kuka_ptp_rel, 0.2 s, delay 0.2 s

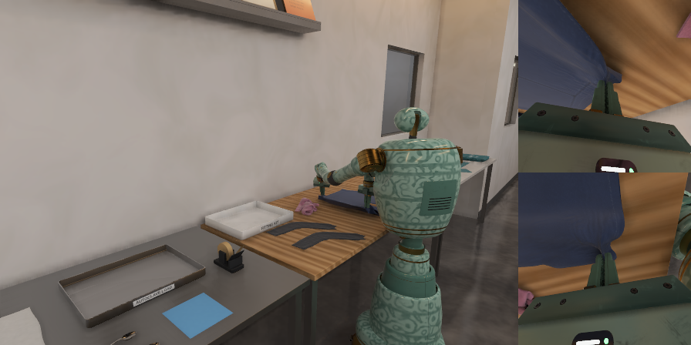R joints 87 -3 -103 103 105 -94 15, 302 89 78, -2 3 -100, -84 -54 0, 4. L joints 64 10 -26 43 63 -88 -3, 690 202 53, 31 -22 -93, 61 79 1, 3. Torso joints 323. Base. Camera -1367 1128 706, 95 -22 -22, -22 -97 -1

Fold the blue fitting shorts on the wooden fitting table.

R: PTP_REL {A1 2.00, A2 3.43, A3 1.92, A4 2.51, A5 2.33, A6 -0.08, A7 -1.44}
R: GRIP(2.4)
L: PTP_REL {A1 0.83, A2 -0.47, A3 -0.08, A4 0.52, A5 -0.22, A6 -0.93, A7 1.36}
L: GRIP(2.5)
